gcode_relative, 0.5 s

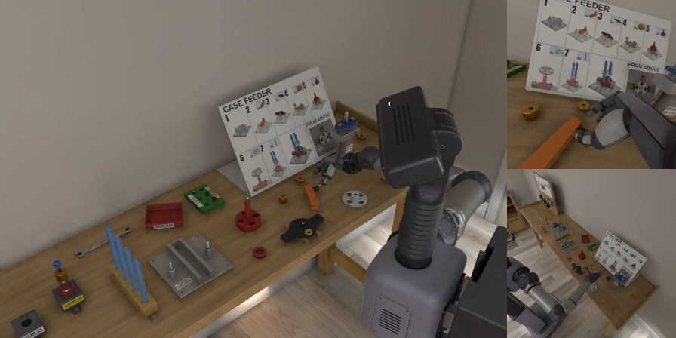R 493 -422 49, 40 45 -80, 79 -61 5, 18, tips 12 18 105, 12 61 105, 6 37 62, -8 34 55. Base. Camera -138 742 1079, 48 -64 -60, -81 -59 -3

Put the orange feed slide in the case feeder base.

G91 G1 X0.7 Y-3.1 Z-2.1 A2.2 B0.6 C-4.4 S18.7
